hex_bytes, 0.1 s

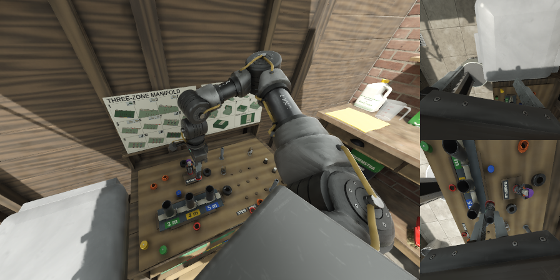R -54 475 396, 0 100 0, -42 0 91, 18. L -522 347 -22, 0 100 0, -7 0 100, 110. Base. Camera 693, 0 64 77, 100 0 0

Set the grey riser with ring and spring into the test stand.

8C67557BB8087FD7C1E40800800800800800800000800800800
